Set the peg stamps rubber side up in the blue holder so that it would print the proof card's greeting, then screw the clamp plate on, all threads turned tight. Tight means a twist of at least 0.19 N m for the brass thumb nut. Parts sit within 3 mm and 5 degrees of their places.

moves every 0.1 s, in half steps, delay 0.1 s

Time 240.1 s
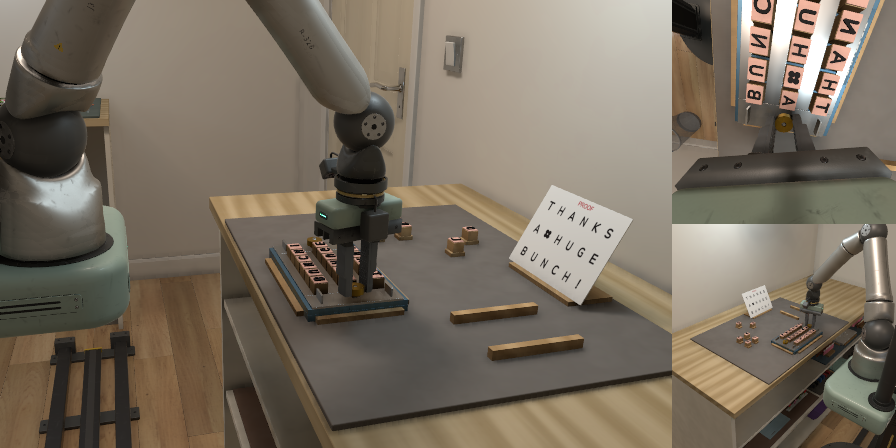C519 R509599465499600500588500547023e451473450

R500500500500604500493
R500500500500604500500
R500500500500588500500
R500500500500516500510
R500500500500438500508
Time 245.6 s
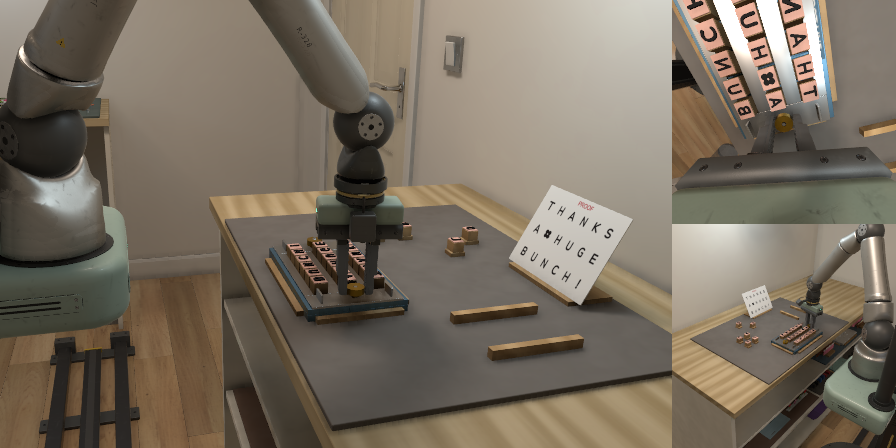C519 R509599465500600501599500511024e451472454

R500500500500578500509
R500500500500510500500
R500500500500436500510
R500500500500402500506
R500500500500396500500
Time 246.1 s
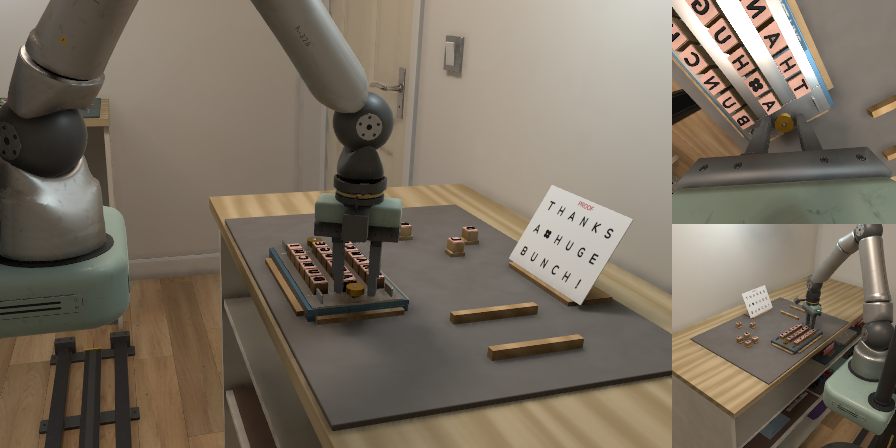C519 R509599465500600501600500495034e451472457

R500500500500396500500
R500500500500398500500
R500500500500398500500
R500500500500410500495
R500500500500484500500
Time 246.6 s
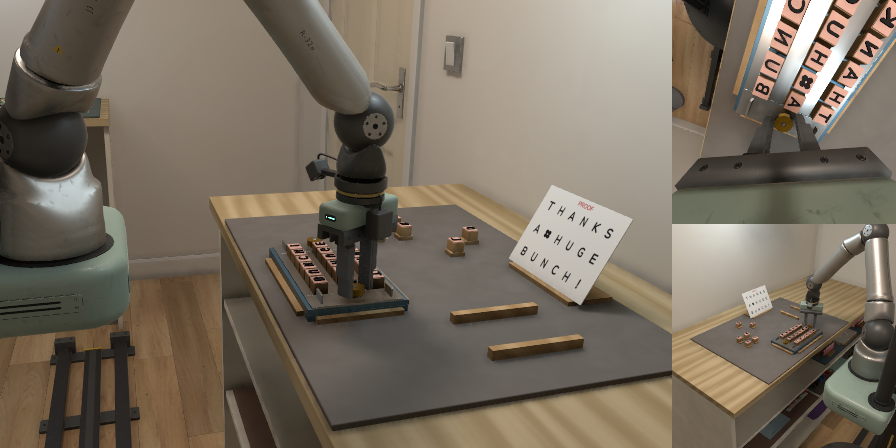C519 R509599465499600500561501579026e450474448

R500500500502562499474
R501500502500598500500
R500500500500604500500
R500500500500604500500
R500500500500604500493e503492528
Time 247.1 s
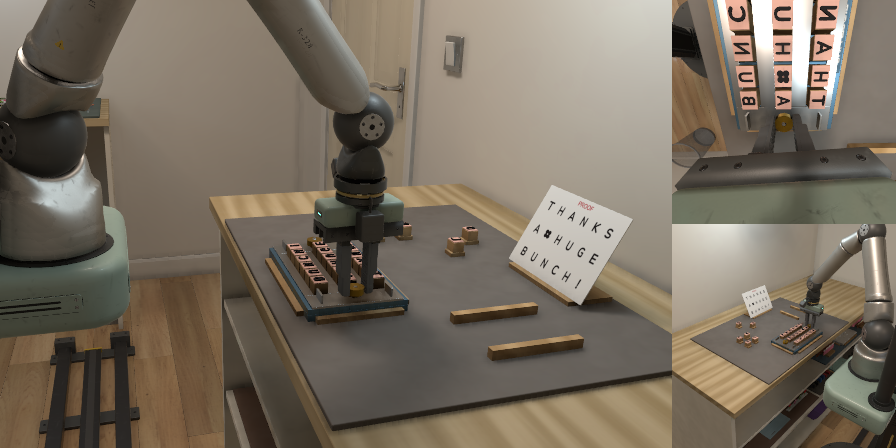C519 R509599465500600501596500528023e450473452

R500500500500602500500
R500500500500588500500
R500500500498516501510
R500500500500438500508
R500500500500404500500
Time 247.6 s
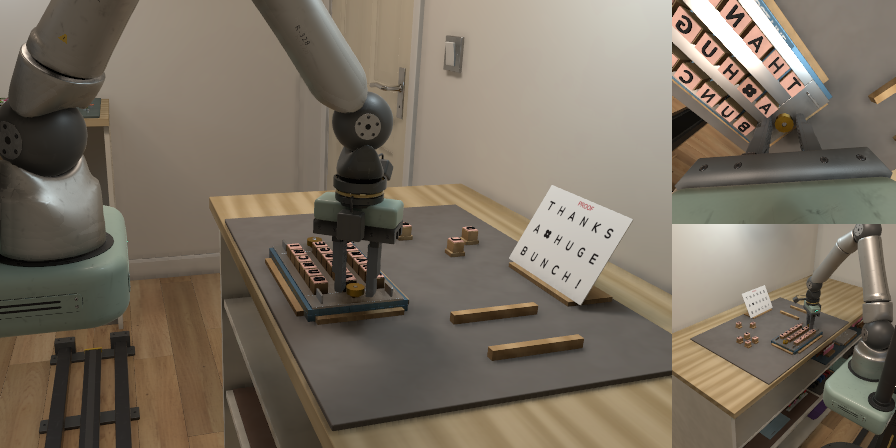C519 R509599465500600500597500476033e451471459

R500500500500396500500
R501500502500396500500
R499500498500398500500
R499500498500396500500
R500500500500410500495
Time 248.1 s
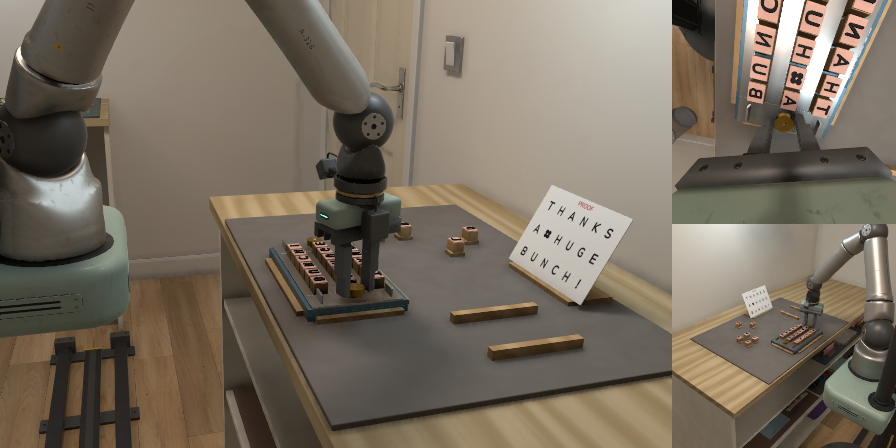C519 R509599465500600500574500567031e450473449

R502500499500484500500
R501500502500562500470
R501500502500598500500
R501500502500604500500
R501500502500606500500
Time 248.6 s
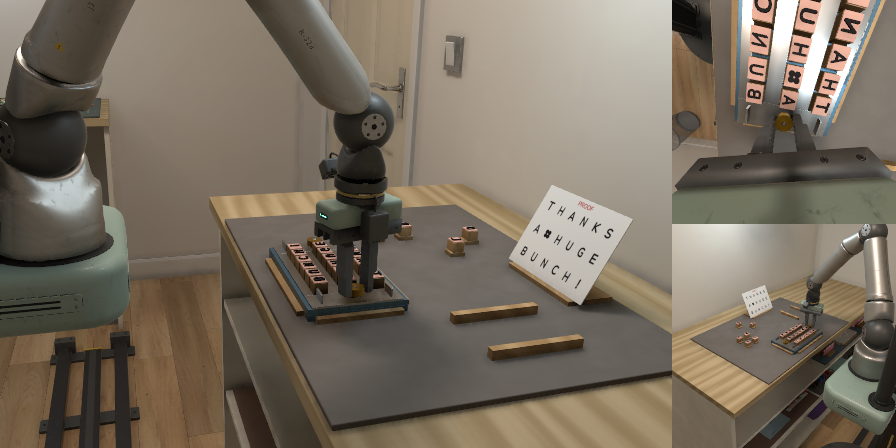C519 R509599465499600500588500547024e451473450

R501500502500604500490
R501500502500604500490
R501500502500590500490
R501500502500516500500
R501500502500438500510
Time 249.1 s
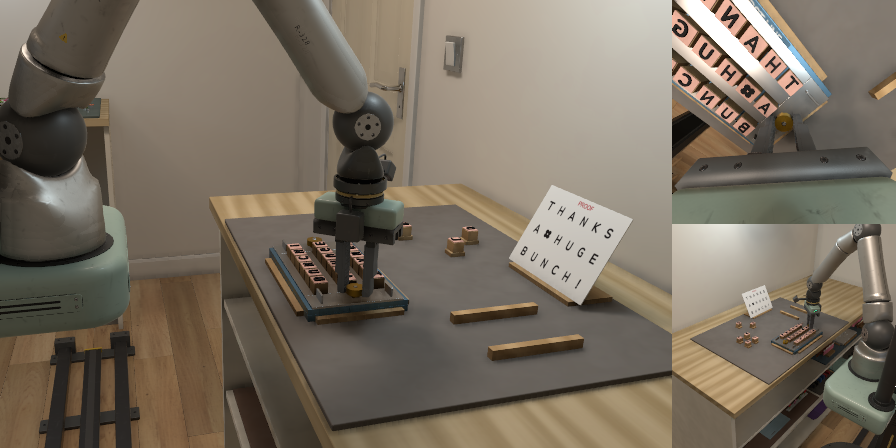C519 R509599465500600500593500464024e451471459

R500500500500404500507
R500500500500396500500
R500500500502396499500
R500500500502398499500e496512455
R499500498500396500500
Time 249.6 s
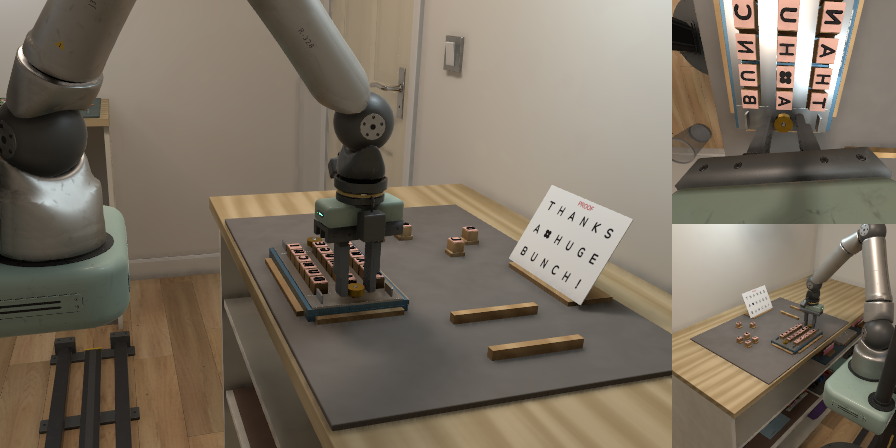C519 R509599465500600501586500551031e451473452

R500500500500410500495
R500500500500480500500
R500500500500552500474
R501500502500586500500
R501500502500592500500
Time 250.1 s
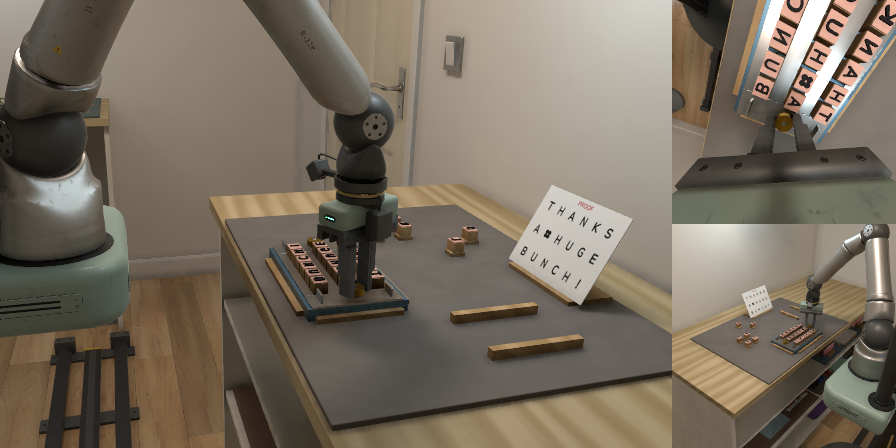C519 R509599465499600500574500567024e450474447

R501500502500592500500
R500500500500592500500
R500500500500592500500
R501500502500586500500
R501500502500554500500
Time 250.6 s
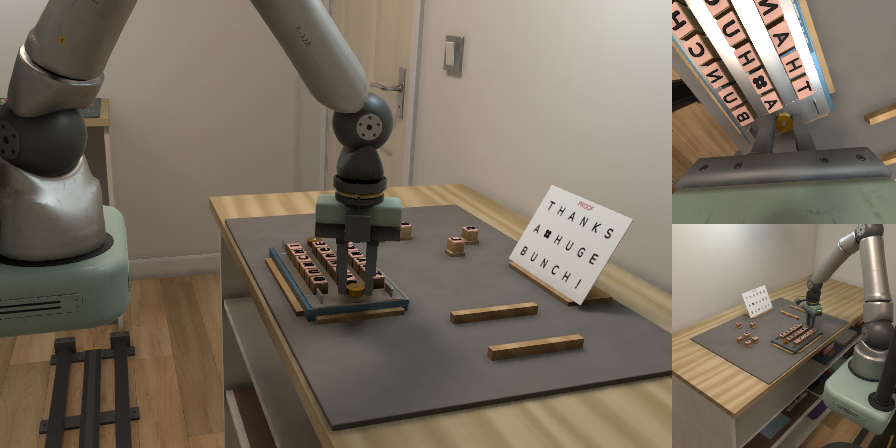C519 R509599465500600501599500486024e451472456

hold
hold
hold
R500500500500460500510
R500500500500422500507
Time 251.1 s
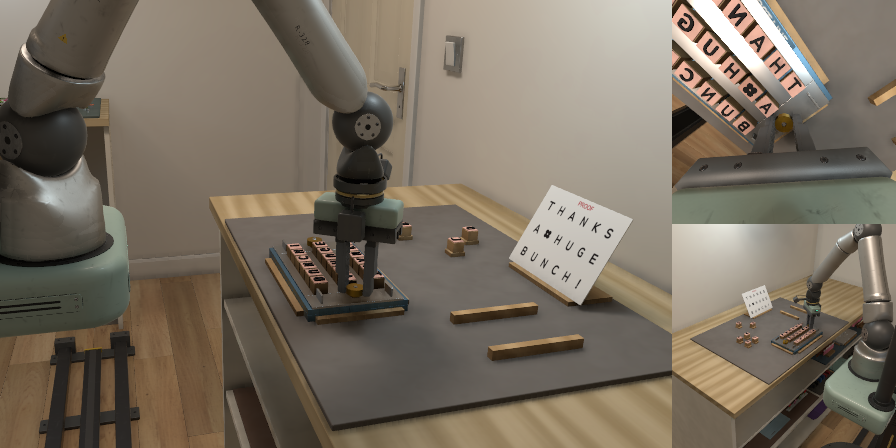C519 R509599465500600501597500474024e451471458

R500500500500410500500
R500500500500408500500
R500500500500408500500
R499500498500408500500
R500500500500408500500
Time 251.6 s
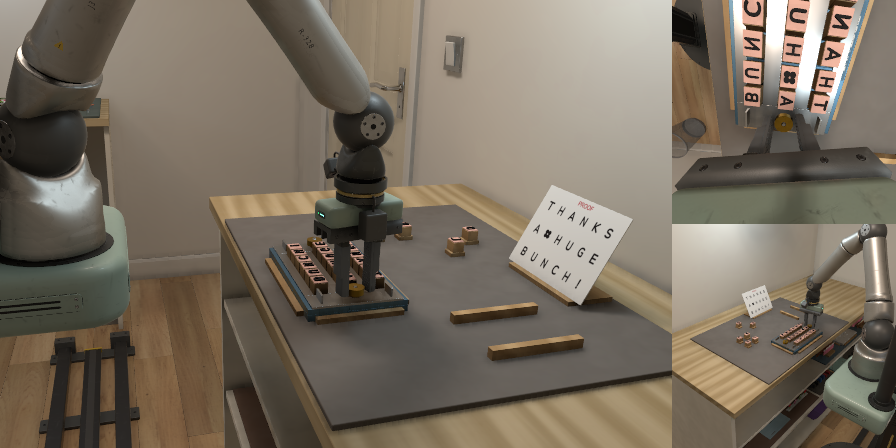C519 R509599465500600500582500557031e451473451

R500500500500422500495
R500500500500490500500
R500500500500564500469
R501500502500598500500
R501500502500604500500
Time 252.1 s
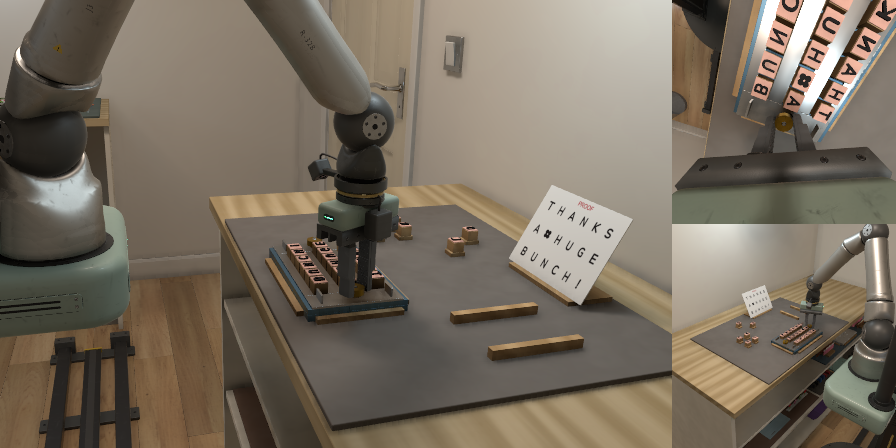C519 R509599465499600500577500563024e450474448

R501500502500604500500
R501500502500604500491
R501500502500604500500
R501500502500588500500
R500500500500516500510
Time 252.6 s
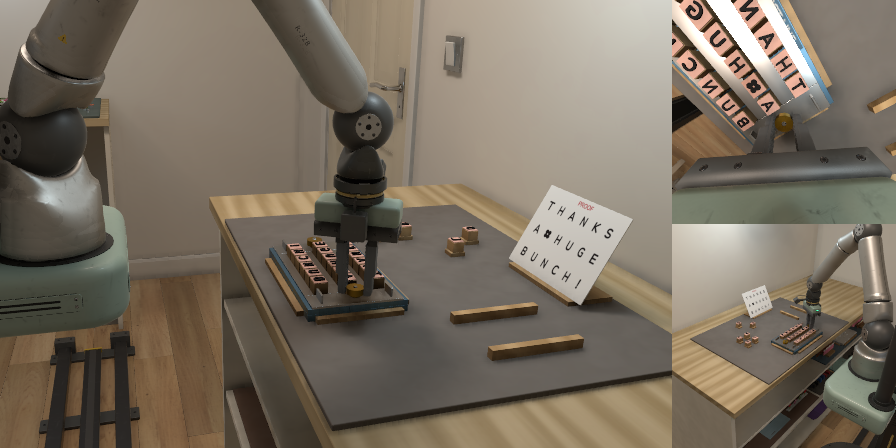C519 R509599465500600501598500480024e451471458

R500500500500440500507e497506473
R499500498500404500500
R500500500500396500500
R501500502500396500500
R500500500500396500500
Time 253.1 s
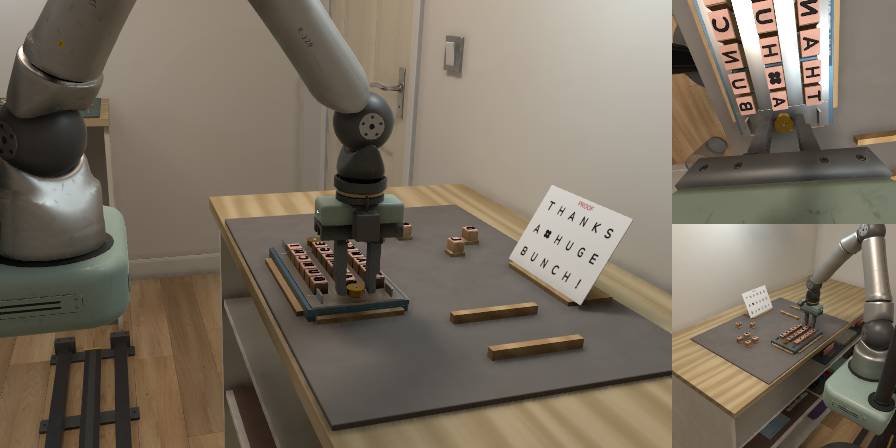C519 R509599465500600500597500524031e451472453

R499500498500396500500
R500500500500412500495
R500500500500484500500
R500500500500562500470
R501500502500598500500
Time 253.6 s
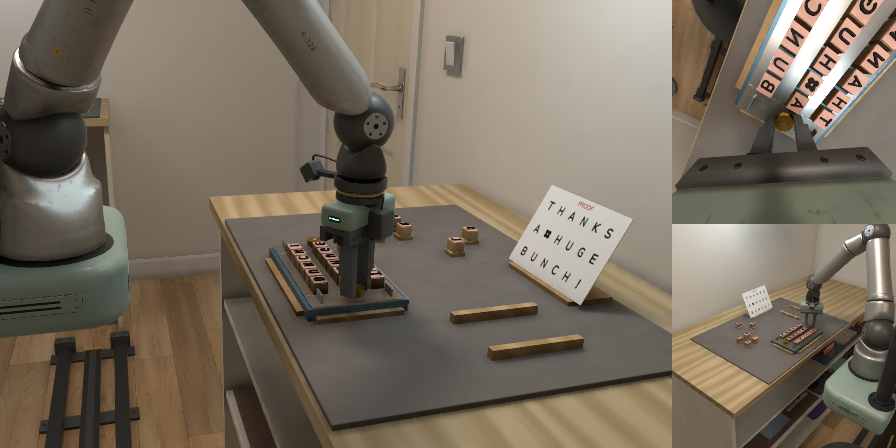C519 R509599465499600500558500581026e450475446

R501500502500604500500
R501500502500604500500
R500500500500604500490
R500500500500604500490
R501500502500588500497
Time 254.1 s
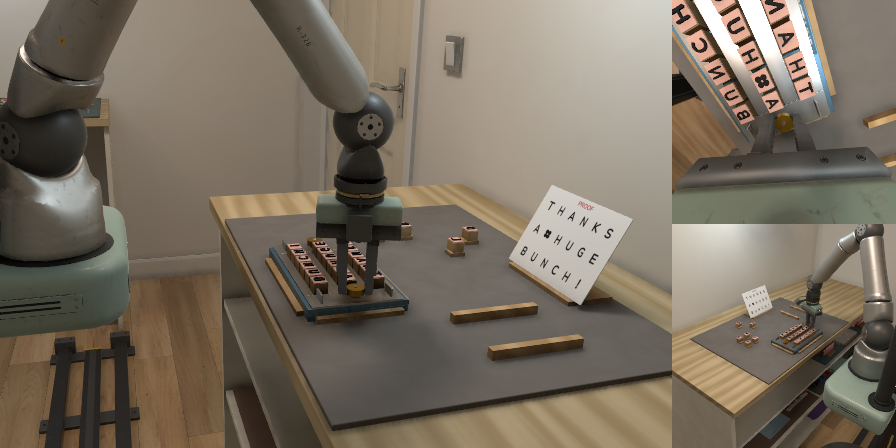C519 R509599465500600501599500489024e451472456

R501500502500516500500
R500500500500438500506
R500500500500402500500
R500500500500396500500
R500500500500396500500
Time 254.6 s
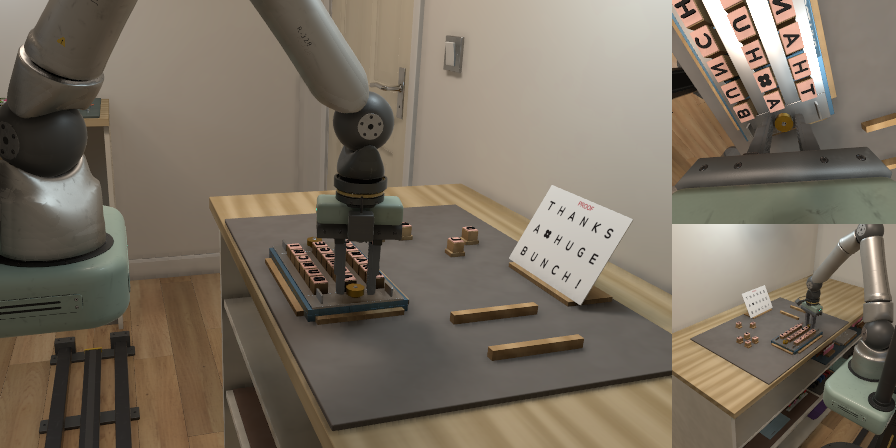C519 R509599465500600500599500514031e451472455

R500500500500396500500
R500500500500396500500
R500500500500412500495e497514459
R499500498502484499500
R500500500502562499469
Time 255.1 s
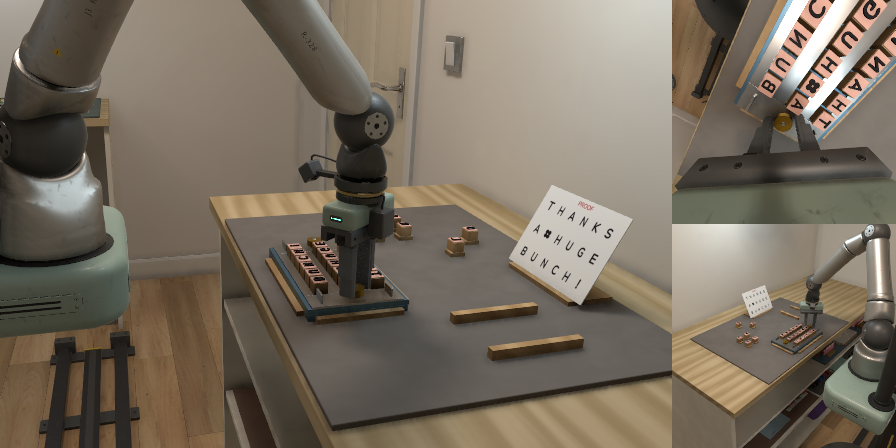C519 R509599465499600500555501584031e450475445

R501500502500598500500
R501500502500604500500
R501500502500604500500
R501500502500604500493
R501500502500604500500
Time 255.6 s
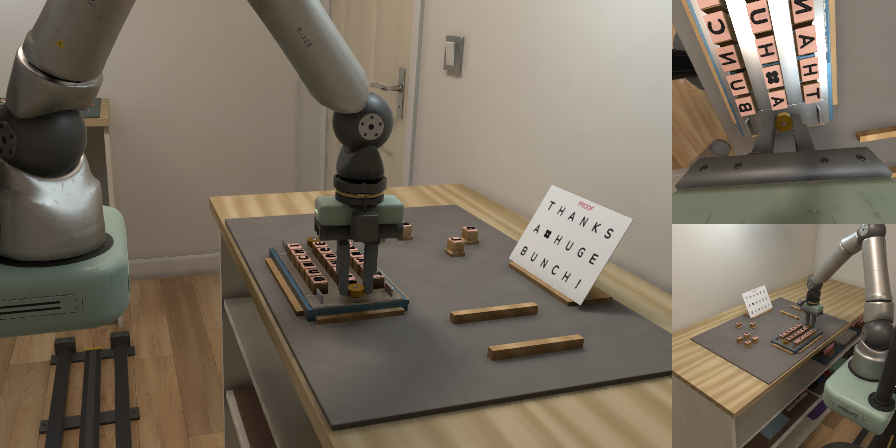C519 R509599465500600501598500520023e451472453

R501500502500590500500
R501500502500522500510
R501500502500448500508
R499500498500414500500
R500500500500408500500
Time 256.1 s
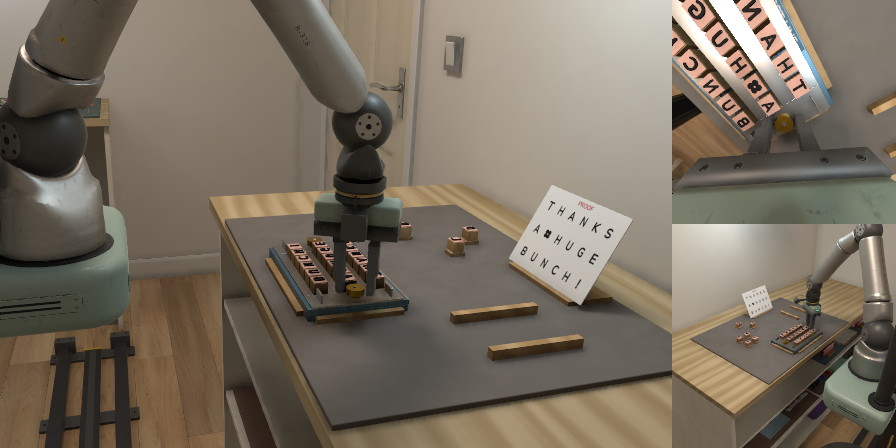C519 R509599465500600501600500490031e451471457

R500500500500408500500
R500500500500408500500
R500500500500408500500
R500500500500414500500
R499500498500448500500
